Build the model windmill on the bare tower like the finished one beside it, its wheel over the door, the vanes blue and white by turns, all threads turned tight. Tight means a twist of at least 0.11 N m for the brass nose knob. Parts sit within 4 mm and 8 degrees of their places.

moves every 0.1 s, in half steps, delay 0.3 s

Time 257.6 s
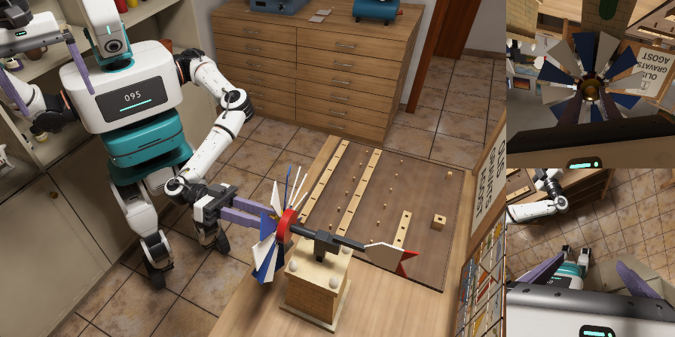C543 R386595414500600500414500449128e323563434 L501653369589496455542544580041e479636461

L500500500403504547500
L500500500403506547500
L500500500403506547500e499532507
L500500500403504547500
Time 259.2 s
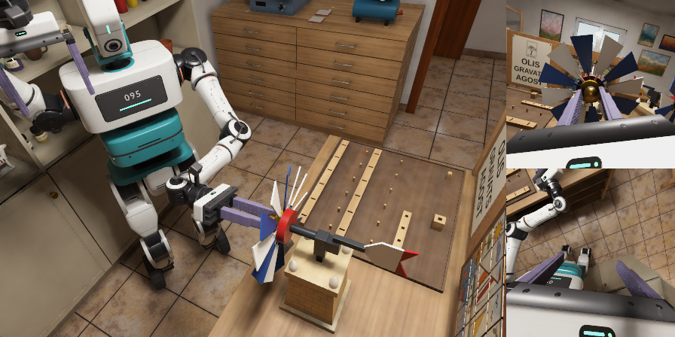C543 R386595414500600500414500449128e323563434 L501653370589495456458459419041e474666466

L500500500500500500484
hold
hold
hold
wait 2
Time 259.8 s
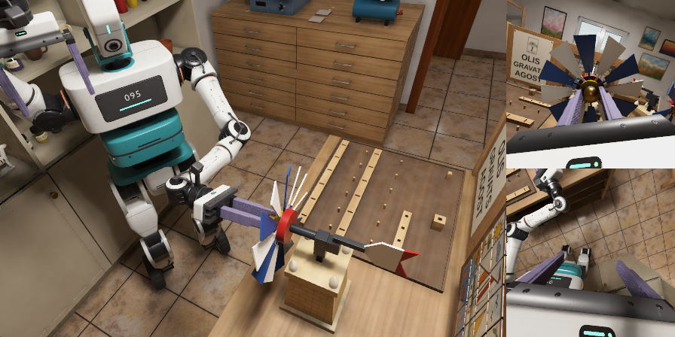C543 R386595414500600500414500449128e323563434 L501653370590496456458457420037e473667466

L500500500514500493493
L500500500537498481504
L500500500561496469500e513476495
L500500500583496460500
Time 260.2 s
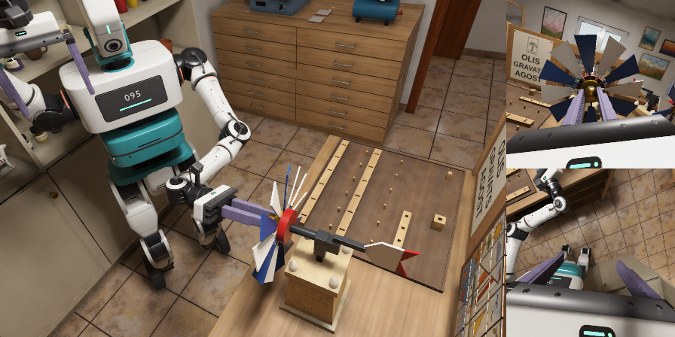C543 R386595414500600500414500449128e323563434 L501653370590496456458457420030e473667466

L500500500594494455500
L500500500597494453500
L501500502597494453500e512464492
L501500502596494451500
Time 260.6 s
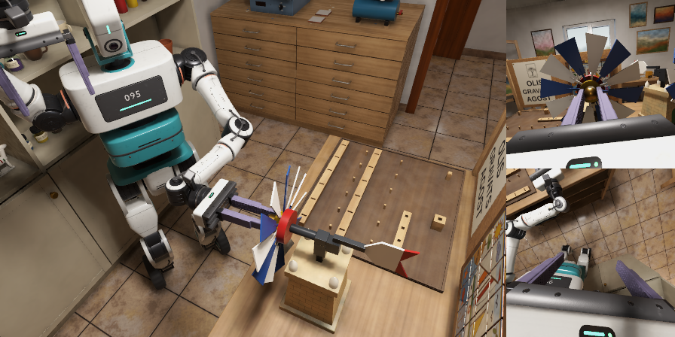C543 R386595414500600500414500449128e323563434 L501653369589495455455505411030e476662466

L500500500596494451500
L500500500596494451500e503460489
L500498500596494451500
L500498500596494451500
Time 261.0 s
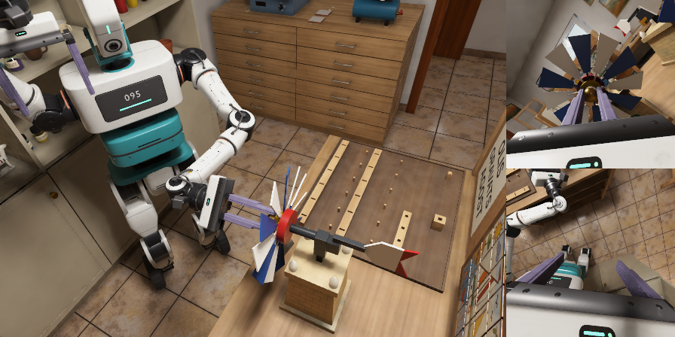C543 R386595414500600500414500449128e323563434 L501653369589496455474577442030e479655465

L500500500596494451500
L500500500596496451500e501458493
L500500500597496453500
L500500500597494453500
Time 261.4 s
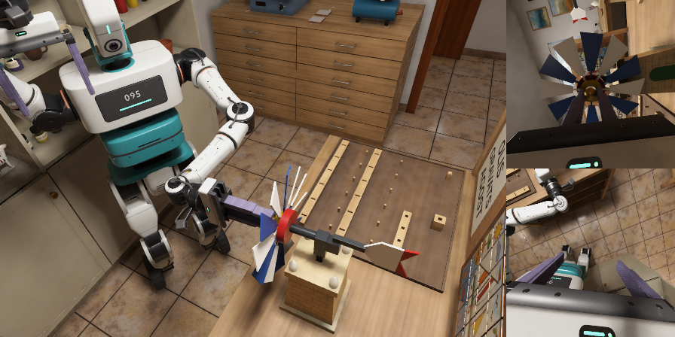C543 R386595414500600500414500449128e323563434 L501653369589496456510599511030e480647463

L500500500597494453500
L501500502597494453500
L501500502597494453500e485456492
L501500502597494453500
